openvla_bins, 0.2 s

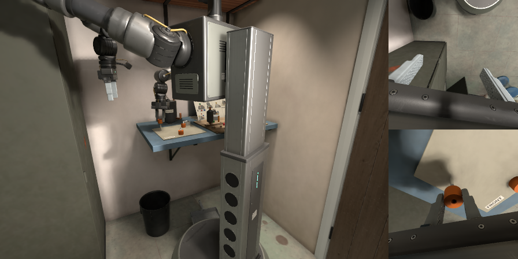R -226 -62 1204, -3 100 9, 97 5 -25, 33. L -372 -151 827, 3 96 29, 24 27 -93, 110. Base. Camera 356, -3 -96 -28

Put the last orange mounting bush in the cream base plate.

128 130 129 128 128 128 64 128 128 128 128 128 128 255 128 128 128
